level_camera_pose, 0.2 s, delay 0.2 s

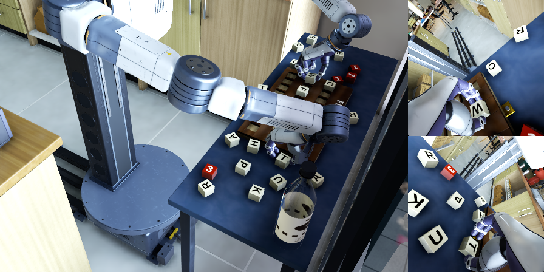R 234 798 756, 13 98 17, -79 0 61, 38, tips 15 20 124, 24 73 125, 6 73 125, -10 40 66, -21 39 60. L 375 787 1112, 4 99 -11, 88 -9 -47, 26, tips 15 -26 124, 24 -67 125, 6 -67 125, -10 -43 56, -22 -42 51. Base. Camera 1588, 2 69 72, 100 -3 0
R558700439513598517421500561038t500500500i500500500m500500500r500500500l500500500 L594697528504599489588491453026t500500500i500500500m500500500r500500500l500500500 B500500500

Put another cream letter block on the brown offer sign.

R558701439513598517421500561039t500501500r500500499 L594698529502600497588497452011t501487497i499508498m500506498
